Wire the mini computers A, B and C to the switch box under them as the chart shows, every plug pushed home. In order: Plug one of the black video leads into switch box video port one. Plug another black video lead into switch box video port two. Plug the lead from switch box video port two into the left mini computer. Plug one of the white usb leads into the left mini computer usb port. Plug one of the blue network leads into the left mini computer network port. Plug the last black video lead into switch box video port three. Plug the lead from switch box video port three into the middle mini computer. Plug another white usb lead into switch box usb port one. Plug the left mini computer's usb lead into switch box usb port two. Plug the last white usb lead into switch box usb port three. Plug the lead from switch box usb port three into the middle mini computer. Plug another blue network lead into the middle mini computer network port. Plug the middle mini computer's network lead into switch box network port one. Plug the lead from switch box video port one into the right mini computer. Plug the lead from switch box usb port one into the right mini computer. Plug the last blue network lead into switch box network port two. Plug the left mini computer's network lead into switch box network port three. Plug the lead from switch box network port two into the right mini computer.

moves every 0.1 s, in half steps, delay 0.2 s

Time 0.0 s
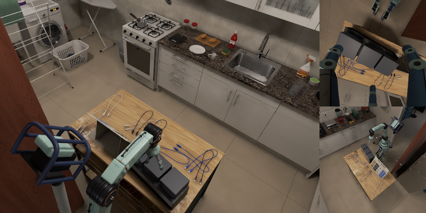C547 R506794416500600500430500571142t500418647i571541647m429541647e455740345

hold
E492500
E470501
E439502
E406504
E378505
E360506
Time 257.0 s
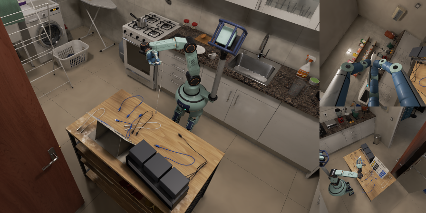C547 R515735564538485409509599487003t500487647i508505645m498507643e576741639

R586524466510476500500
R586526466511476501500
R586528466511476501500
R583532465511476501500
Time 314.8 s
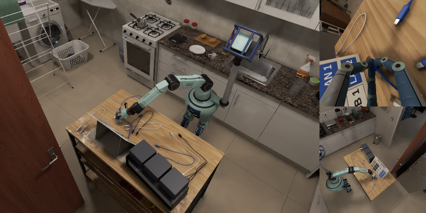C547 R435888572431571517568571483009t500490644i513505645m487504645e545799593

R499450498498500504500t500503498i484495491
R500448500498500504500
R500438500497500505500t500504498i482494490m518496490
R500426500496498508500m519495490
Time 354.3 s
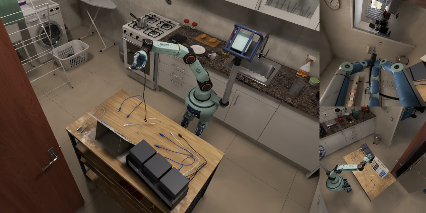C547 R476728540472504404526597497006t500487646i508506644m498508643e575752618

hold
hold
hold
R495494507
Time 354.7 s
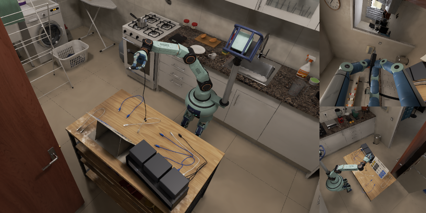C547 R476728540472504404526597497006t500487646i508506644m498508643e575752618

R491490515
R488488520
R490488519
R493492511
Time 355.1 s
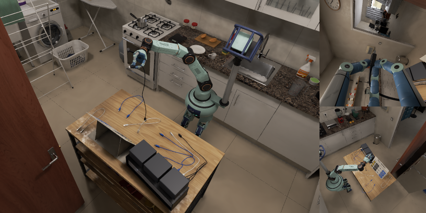C547 R475726542472504404526597497006t500487646i508506644m498508643e573753619

R497498505t500522488i479486484m516484486
R494494508t500517491i484489489m511487491
R490488516
R483482527m511487490
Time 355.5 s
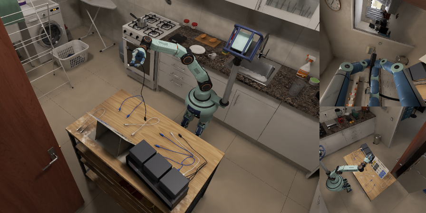C547 R474725545472504404526597497006t500487646i509506644m498508643e571754620

R480478532
R482480528
R485486520
R493494511
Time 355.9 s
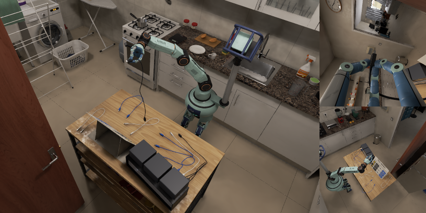C547 R470720551472504404526597497006t500486646i509506645m497508643e564759622

R497498505500500500500
R498494504
R496496508e453552505
Re463542505
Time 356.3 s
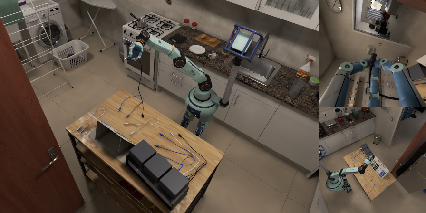C547 R469719553472504404526597497006t500486646i509506645m497508643e558765623

Rt500519490i482488487m513486489
Rt500518490i483489488m511487490
hold
hold
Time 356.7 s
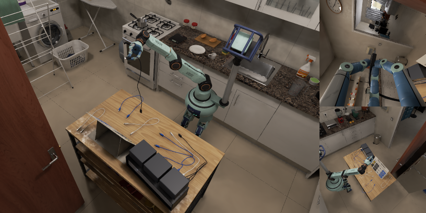C547 R468718554472504404526597497006t500486646i509506645m497508643e551772624

R498500501
hold
hold
hold
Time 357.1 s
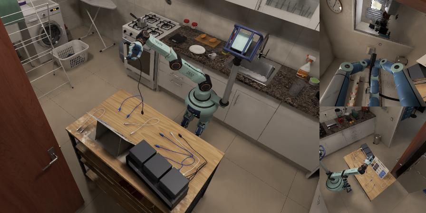C547 R468718554472504404526597497006t500486646i509506645m497508643e551772624

hold
hold
hold
hold
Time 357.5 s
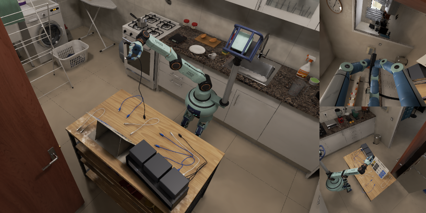C547 R468718554472504404526597497006t500486646i509506645m497508643e551772624

hold
hold
hold
hold
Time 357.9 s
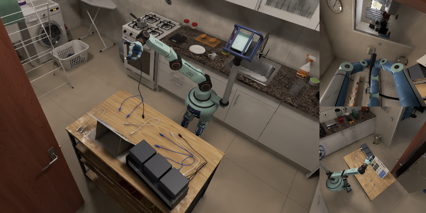C547 R468718554472504404526597497006t500486646i509506645m497508643e551772624

hold
hold
hold
hold
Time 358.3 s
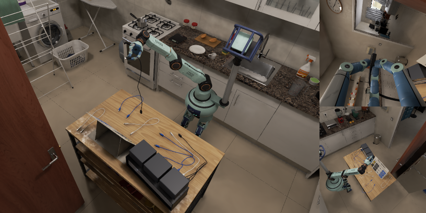C547 R468718554472504404526597497006t500486646i509506645m497508643e551772624

hold
hold
hold
hold
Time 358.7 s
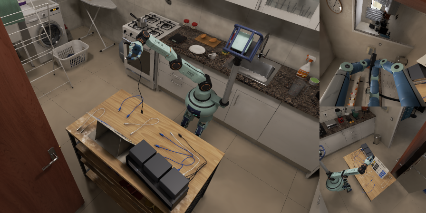C547 R468718554472504404526597497006t500486646i509506645m497508643e551772624

hold
hold
hold
hold
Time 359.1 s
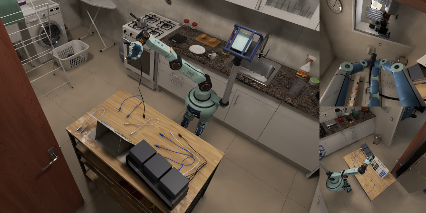C547 R468718554472504404526597497006t500486646i509506645m497508643e551772624

hold
hold
hold
hold
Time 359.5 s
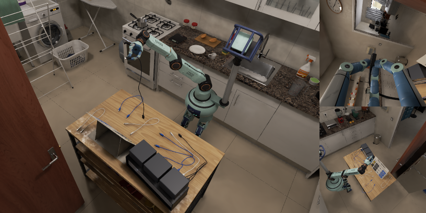C547 R468718554472504404526597497006t500486646i509506645m497508643e551772624

hold
hold
hold
hold
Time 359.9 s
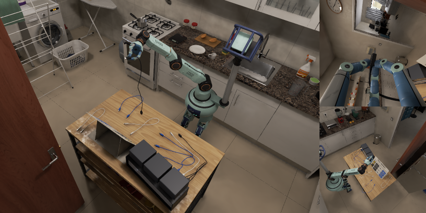C547 R468718554472504404526597497006t500486646i509506645m497508643e551772624

hold
hold
hold
hold
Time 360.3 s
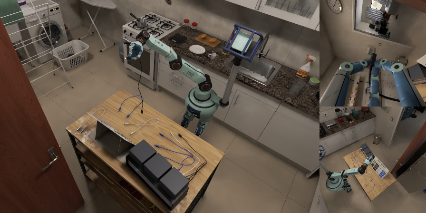C547 R468718554472504404526597497006t500486646i509506645m497508643e551772624

hold
hold
hold
hold
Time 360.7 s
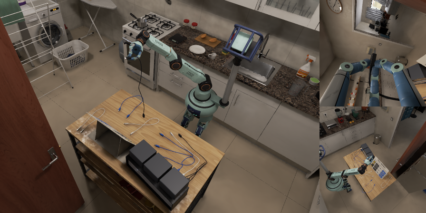C547 R468718554472504404526597497006t500486646i509506645m497508643e551772624

hold
hold
hold
hold
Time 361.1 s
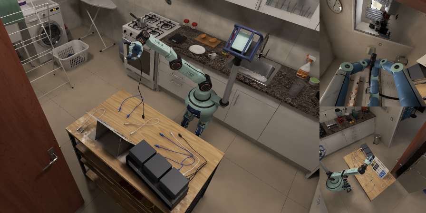C547 R468718554472504404526597497006t500486646i509506645m497508643e551772624

hold
hold
hold
hold
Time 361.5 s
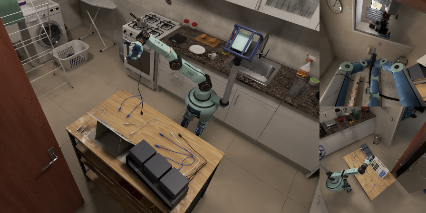C547 R468718554472504404526597497006t500486646i509506645m497508643e551772624

hold
hold
hold
hold
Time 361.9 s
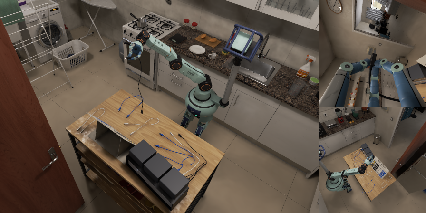C547 R468718554472504404526597497006t500486646i509506645m497508643e551772624

hold
hold
hold
hold
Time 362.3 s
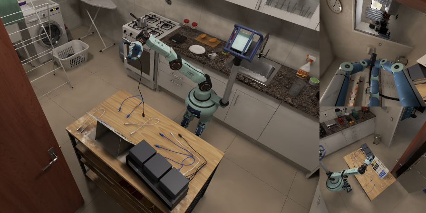C547 R468718554472504404526597497006t500486646i509506645m497508643e551772624

hold
hold
hold
hold
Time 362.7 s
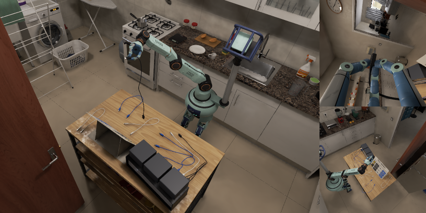C547 R468718554472504404526597497006t500486646i509506645m497508643e551772624

hold
hold
hold
hold
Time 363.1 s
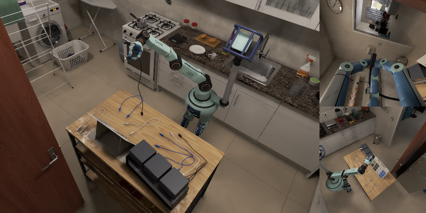C547 R468718554472504404526597497006t500486646i509506645m497508643e551772624

hold
hold
hold
hold
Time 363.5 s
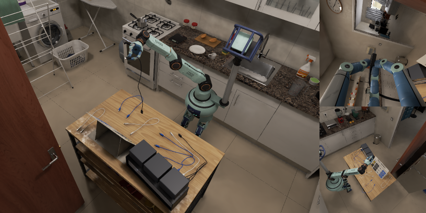C547 R468718554472504404526597497006t500486646i509506645m497508643e551772624

hold
hold
hold
hold
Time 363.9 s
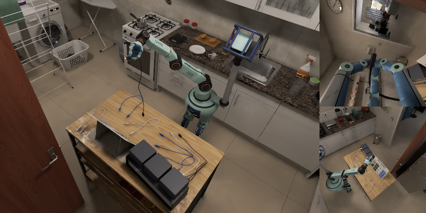C547 R468718554472504404526597497006t500486646i509506645m497508643e551772624

hold
hold
hold
hold
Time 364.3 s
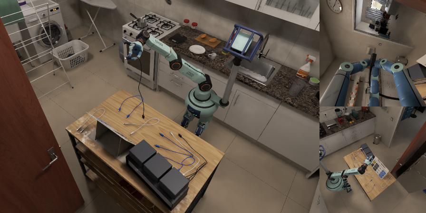C547 R468718554472504404526597497006t500486646i509506645m497508643e551772624

hold
hold
hold
hold
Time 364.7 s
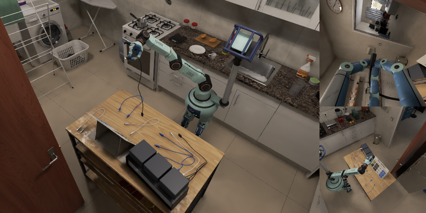C547 R468718554472504404526597497006t500486646i509506645m497508643e551772624

hold
hold
hold
hold
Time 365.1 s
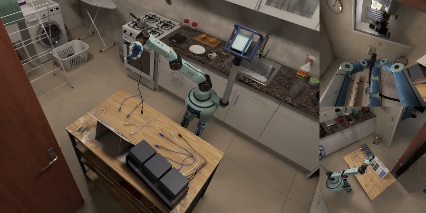C547 R468718554472504404526597497006t500486646i509506645m497508643e551772624

hold
hold
hold
hold
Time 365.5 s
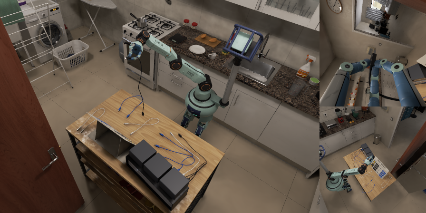C547 R468718554472504404526597497006t500486646i509506645m497508643e551772624

hold
hold
hold
hold
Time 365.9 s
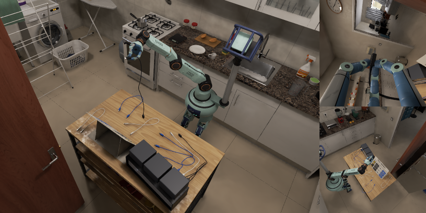C547 R468718554472504404526597497006t500486646i509506645m497508643e551772624

hold
hold
hold
hold
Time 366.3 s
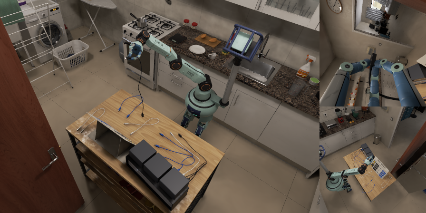C547 R468718554472504404526597497006t500486646i509506645m497508643e551772624

hold
hold
hold
hold
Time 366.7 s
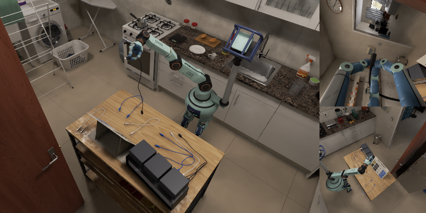C547 R468718554472504404526597497006t500486646i509506645m497508643e551772624

hold
hold
hold
hold
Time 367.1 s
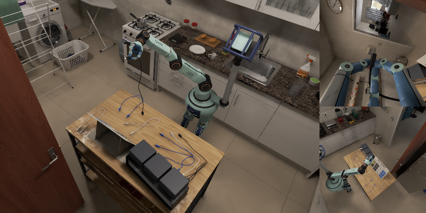C547 R468718554472504404526597497006t500486646i509506645m497508643e551772624

hold
hold
hold
hold
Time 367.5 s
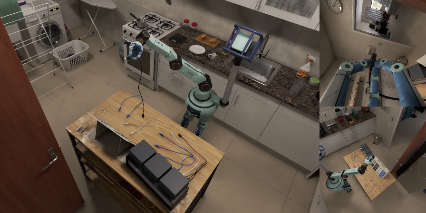C547 R468718554472504404526597497006t500486646i509506645m497508643e551772624

R504504492501498494500e515484496
R510508484500498487500e529466491
R515512480500498484500t500519489i482488487m513486489e536460491
R514518483501496486500t500518490i483489488m511487490e535464492
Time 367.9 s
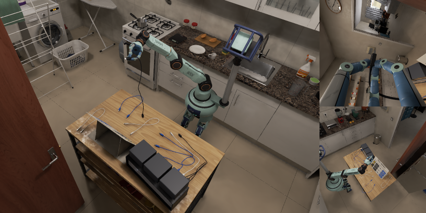C547 R469719553473505404529596497006t500486646i509506645m497508643e552771623

R511518488500496490500t500519489i482488487m513486489e532468495
R505522488498496491500t500521488i479487485m515485487e527474496
R510526484499496493500t500518490i483489488m511487490e526478494
R518522478498494494500
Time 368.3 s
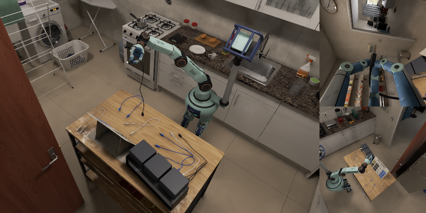C547 R471723549476507403538593497006t500486646i509506645m497508643e560763622

R522528467498492494500
R524534462496492495500
R523534465495492497500
R520532473495494497500t500519489i482488487m513486489
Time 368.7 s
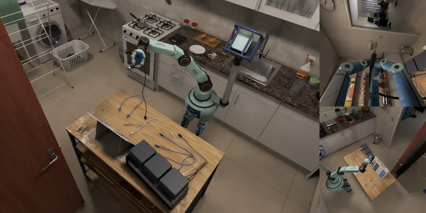C547 R475729543482506402542591497006t500486646i509506645m497508643e566758620

R513534479494494499500t500518490i483489488m511487490
R510536481494496499500
R513538479494496499500
R518540475494496502500
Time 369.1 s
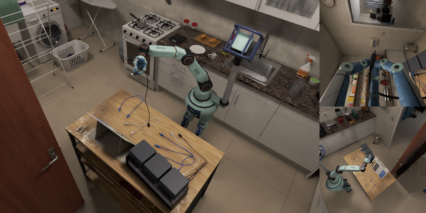C547 R479737537486501401543590495006t500486646i509506645m497508643e571755618

R517536476493498504500
R512528480492500506500
R509520485492500509500
R505514491492502509500
